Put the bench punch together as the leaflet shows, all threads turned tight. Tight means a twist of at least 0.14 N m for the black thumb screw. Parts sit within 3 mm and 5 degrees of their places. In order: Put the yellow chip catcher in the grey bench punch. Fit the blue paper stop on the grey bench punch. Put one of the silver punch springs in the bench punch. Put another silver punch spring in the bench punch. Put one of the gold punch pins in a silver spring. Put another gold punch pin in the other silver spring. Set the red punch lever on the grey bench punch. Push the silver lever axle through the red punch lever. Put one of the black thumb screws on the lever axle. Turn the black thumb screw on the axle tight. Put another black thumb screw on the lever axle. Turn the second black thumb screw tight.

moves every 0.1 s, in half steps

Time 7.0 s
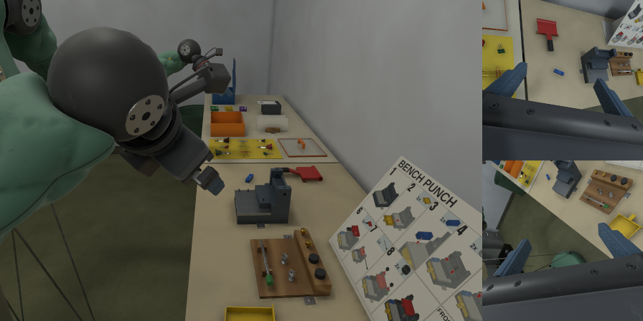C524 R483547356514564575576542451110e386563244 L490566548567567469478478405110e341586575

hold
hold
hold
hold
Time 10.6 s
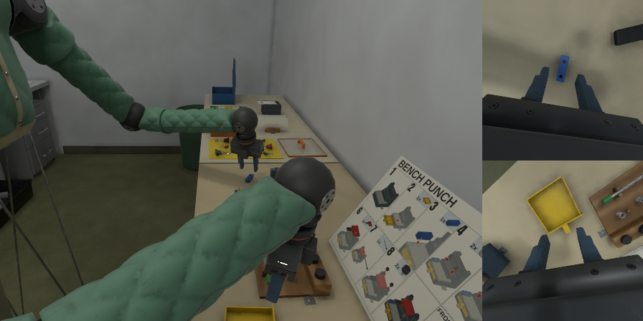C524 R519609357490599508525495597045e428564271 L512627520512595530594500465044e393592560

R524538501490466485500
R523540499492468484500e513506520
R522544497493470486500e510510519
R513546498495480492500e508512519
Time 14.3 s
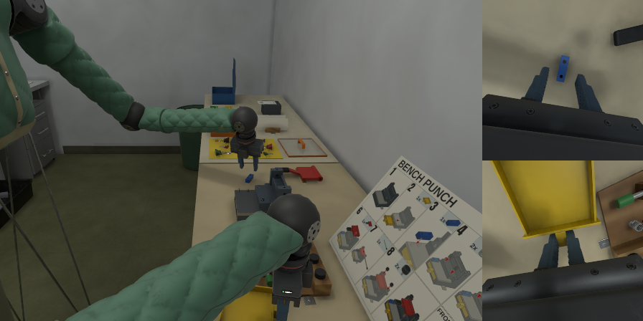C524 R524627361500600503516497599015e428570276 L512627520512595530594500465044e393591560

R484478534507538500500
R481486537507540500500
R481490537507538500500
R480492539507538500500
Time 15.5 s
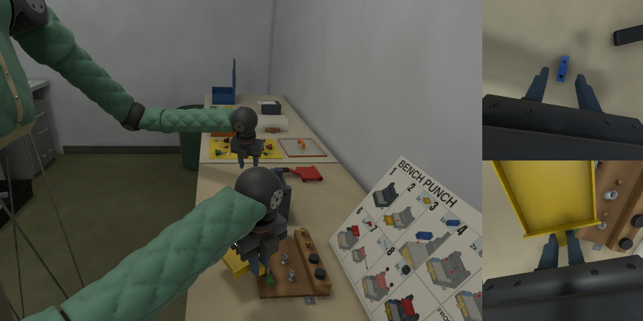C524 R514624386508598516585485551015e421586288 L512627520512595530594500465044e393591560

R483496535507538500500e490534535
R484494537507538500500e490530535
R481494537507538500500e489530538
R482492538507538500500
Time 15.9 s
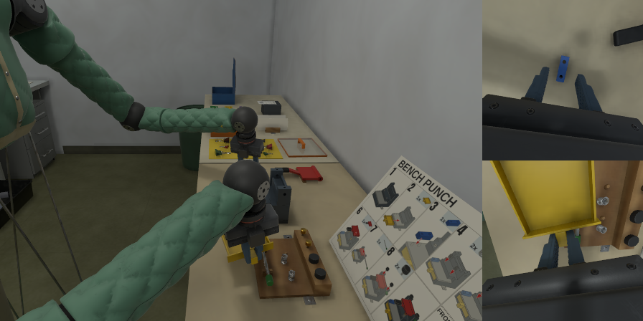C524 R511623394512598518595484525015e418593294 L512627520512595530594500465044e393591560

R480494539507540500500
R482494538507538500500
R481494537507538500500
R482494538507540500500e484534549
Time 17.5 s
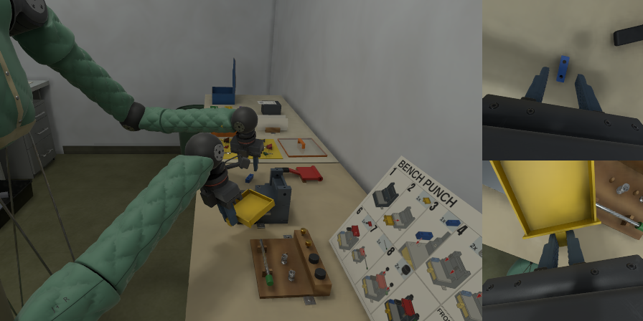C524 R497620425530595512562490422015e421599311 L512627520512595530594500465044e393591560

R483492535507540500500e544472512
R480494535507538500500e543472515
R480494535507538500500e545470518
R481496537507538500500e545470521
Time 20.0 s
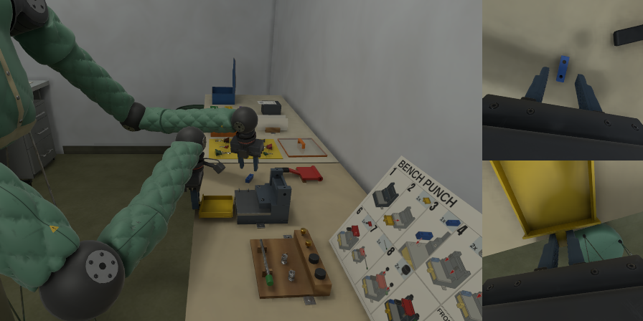C524 R469636465504600500500500400015e441591342 L512627520512595530594500465044e393591560

R499496498
hold
hold
R502498499
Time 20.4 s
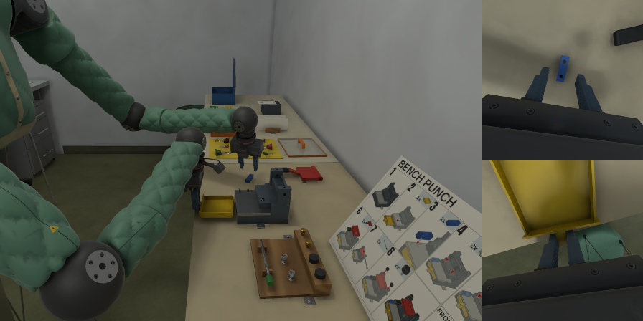C524 R469636465505600500500500400015e441591342 L512627520512595530594500465044e393591560

R504498499
R506496501
R504496499
hold
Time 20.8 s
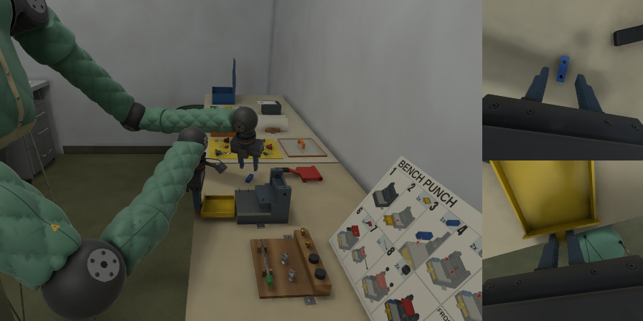C524 R471636466505600500500500400015e441591343 L512627521512595530594500465044e393591560

hold
R499498498
R499502498
R502502499
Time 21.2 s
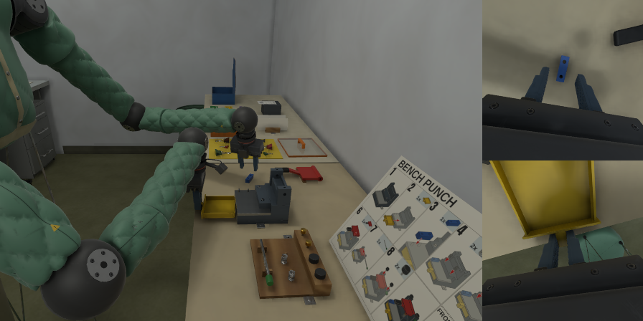C524 R471637466505600500500500400015e441591343 L512627520512595530594500465044e393591560

R507498500
R507496503498500501500
R504494502499498503500
R502494499499496503500
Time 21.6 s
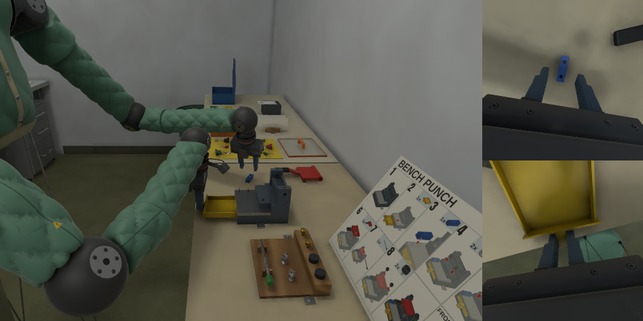C524 R472636466504600500501500400015e442590344 L512627520512595530594500465044e393591560

R504494495499494503500
R503494493499492503500
R504494492501492504500
R504494492502492503500
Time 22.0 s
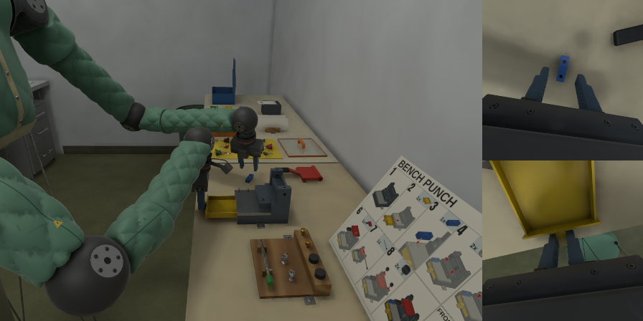C524 R474636465501600500506500400015e443589343 L512627520512595530594500465044e393591560

R502494492501494502500
R501494494
R499496496498498501500
hold
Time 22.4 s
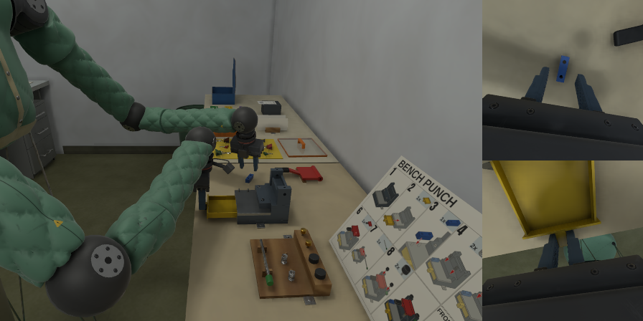C524 R474635464500600500508500400015e444588342 L512627521512595530594500465044e393591560

hold
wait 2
R520494501
R542494501
R559494502
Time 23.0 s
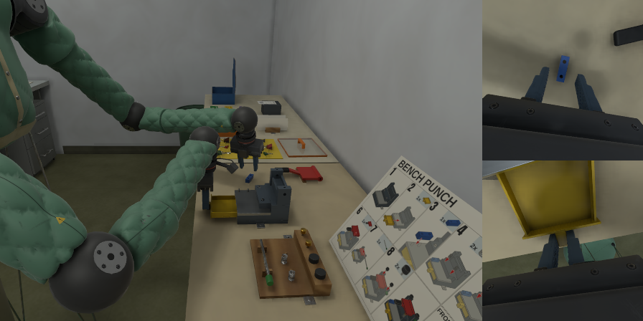C524 R478635465500600500508500400015e445587343 L512627520512595530594500465044e393591560

R565496505502500499500
R563494504
R557496503
R543496503
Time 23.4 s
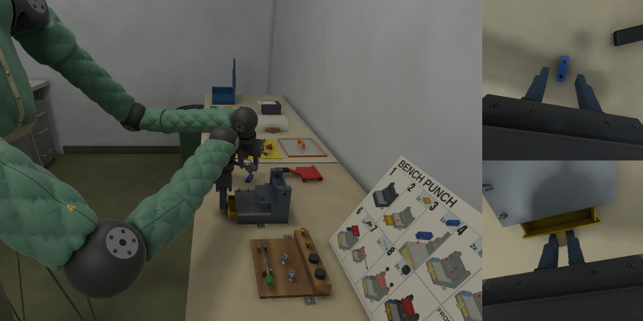C524 R492635466500600500508500400015e449583346 L512627520512595530594500465044e393591560

R527496501
R514496500
hold
hold
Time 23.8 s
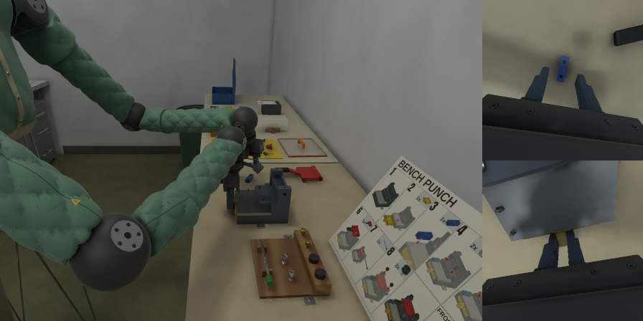C524 R496635466500600500509500400015e450581348 L512627520512595530594500465044e393591560

hold
R499496498500500500519 L501524502500500500491e515484512
R496492498 L503548505500500500490e520466527
R491472497 L503554508e521462529
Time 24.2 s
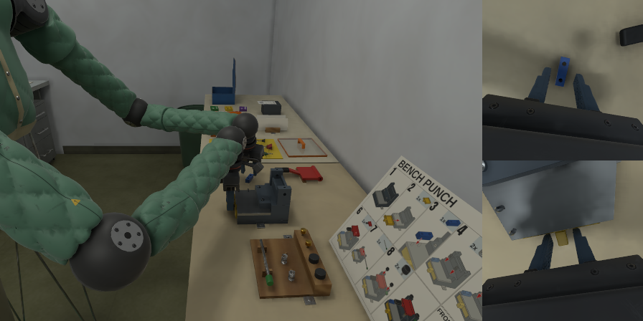C524 R495634466500600500509500400034e450581348 L513634521511595530594500465034e394588563

R486448493501500497505 L499542503e518472520
R495434477501498494500 L498522501e514484507
R509438456502496492500 L496504498500500500466
R533458430502494489500
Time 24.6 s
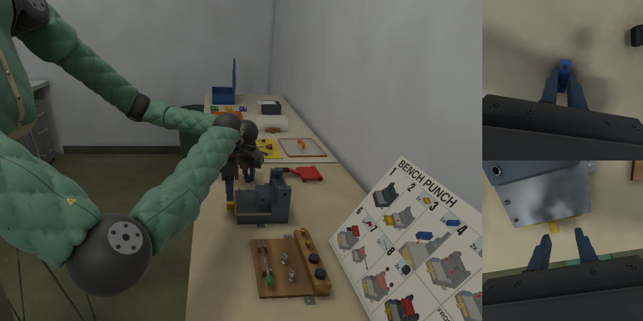C524 R496622460505600501510501401039e452578342 L513638522511595530594500465015e396583567

R552484411503492486500
R562498402503492486500e499486422
R564500401502490484500
R562502402503490483500
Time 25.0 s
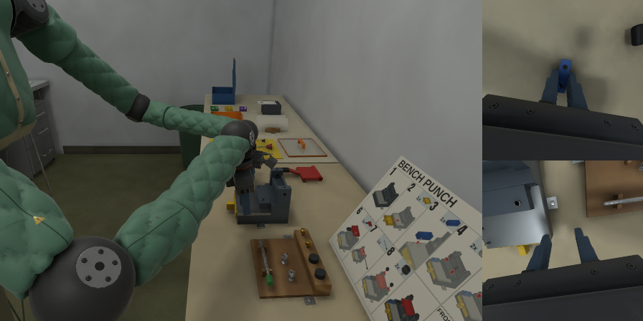C524 R509622440515599503517501401039e452574324 L513638522511595530594500465015e396584567

R562500404503492483500
R561504400503492483500
R560502403503490483500
R560504405503492483500
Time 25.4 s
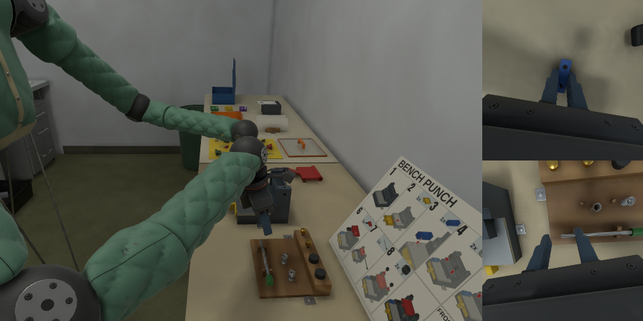C524 R522623420526596507524501403039e448570306 L513638522511595530594500465015e396584567

R553502417503492486500
R541502435502494489500
R530500451502496492500
R514498474501498494500
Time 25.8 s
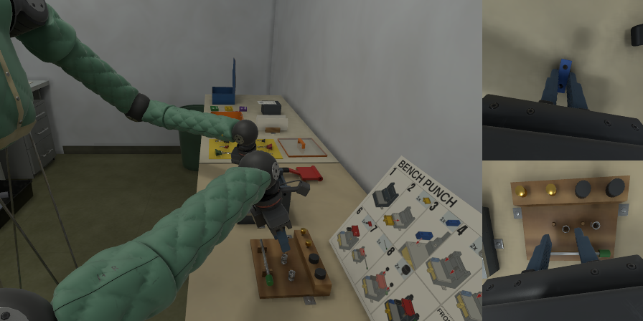C524 R530624407533594510527500404039e445567295 L513638522511595530594500465015e396584567

hold
hold
hold
L498472494500504500500e520480508
L497452485500510500500e527458523
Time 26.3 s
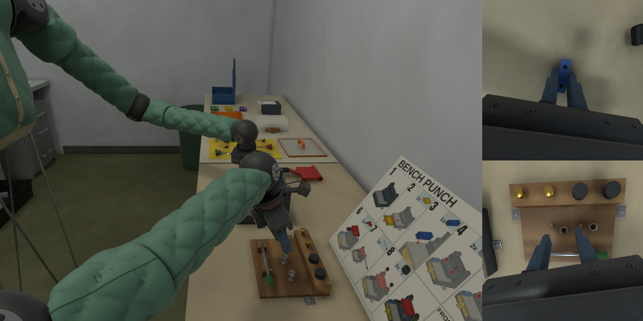C524 R530624407533594510527500404039e444567294 L513637521511595530593500464015e396582568

L497448473500522500500e524460522
L491466461500532500500
L491472453500536500500
L491476453500536500500
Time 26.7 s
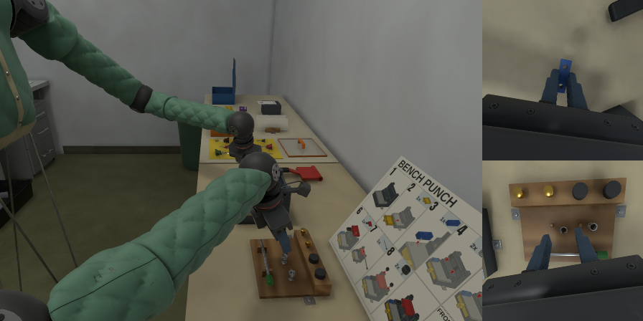C524 R530624407533594510527500404039e444567294 L512629514518595528584500446015e399576573

L493478457498536501500
L494478454498538501500
L493476452500538500500
L491478451500538500500
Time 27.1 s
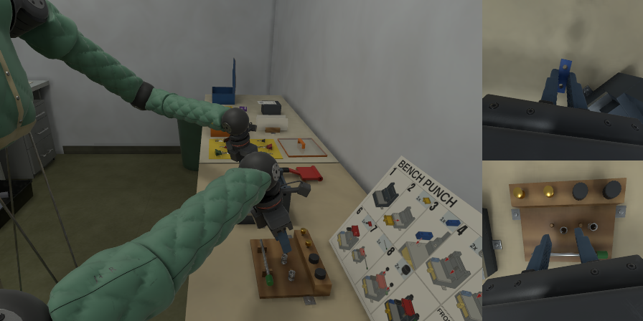C524 R530624407533594510527500404039e444567294 L510625505524595522566500425015e400573574

L491480453500536500500
L491480453500536500500
L491480453500536500500
L491482453499536498500
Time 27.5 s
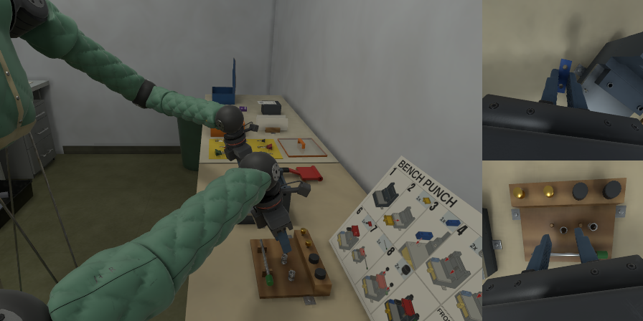C524 R530624407533594510527500404039e444567294 L509621495529595515544501410015e402571575

L491488451499538498500
L490490449500538500500
L490492452500534500500
L491496458500530500500
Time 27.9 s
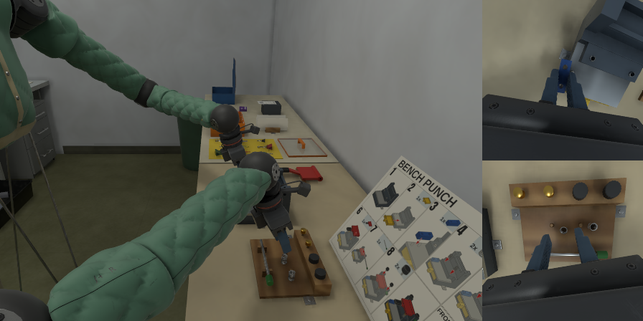C524 R530624407533594510527500404039e444567294 L507620486532595507520501402015e403570574

L494508468500522500500
L494518480500514500500
L495516492
hold
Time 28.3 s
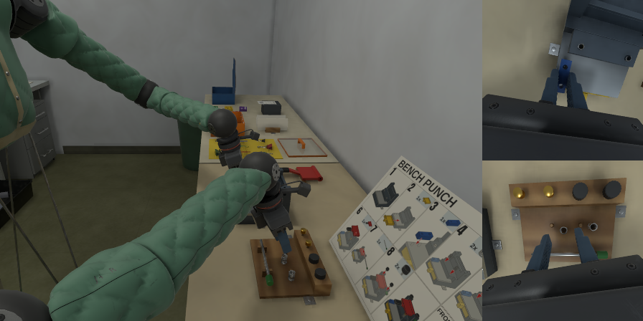C524 R530624407533594510527500404039e444567295 L506623481532595503508501400015e404571574

hold
hold
L499498498
L499502498
L499506498
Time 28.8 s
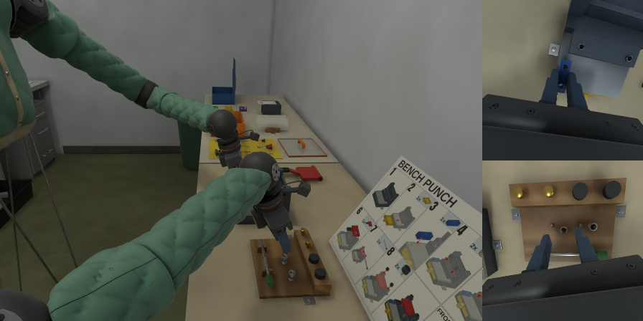C524 R530624407533594510527500404039e444567294 L506623481532595503508500400015e404571573

L499506498
L499506498
L499506498
L499506498
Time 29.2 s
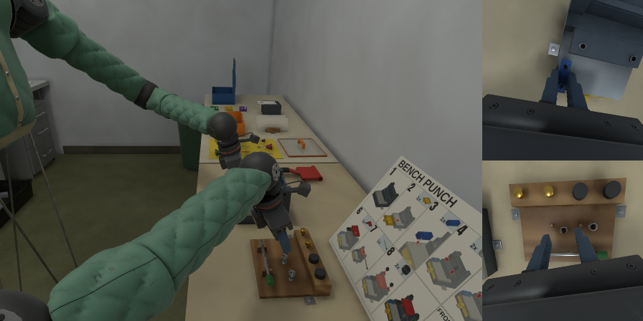C524 R530624407533594510527500404039e444567294 L506626481532595503508500400015e403572573

L499506498
L496506498
L496506498
L499504498500500500517
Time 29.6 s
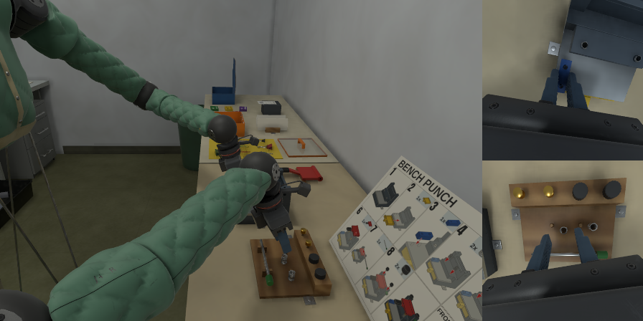C524 R530624407533594510527500404039e444567294 L506628481532595503508500400015e403573573

L499500498
hold
hold
hold
hold
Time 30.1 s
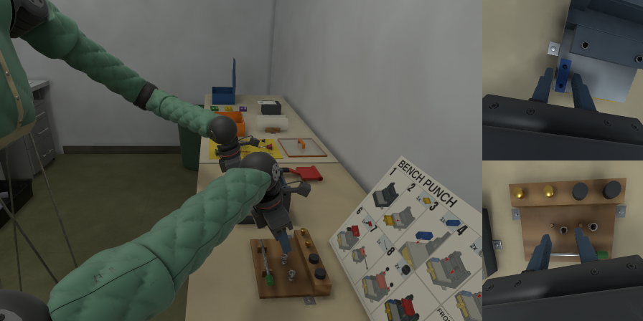C524 R530624407533594510527500404039e444567294 L506628481532595503508500400032e403573573

R502524499500500500492 L503472505
R506548498500500500491 L511450517500500500505
R504556499 L532454546499500498500
R503542501 L552478571501500497510
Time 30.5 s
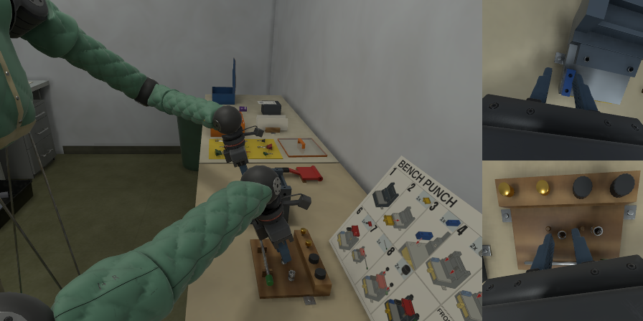C524 R531633407533594509527500404030e443570296 L511621488533594503508500400042e404569575

R501520502 L563492588
R500504500500500500483 L567494590501500497504
L565494591
L564496590501500497505
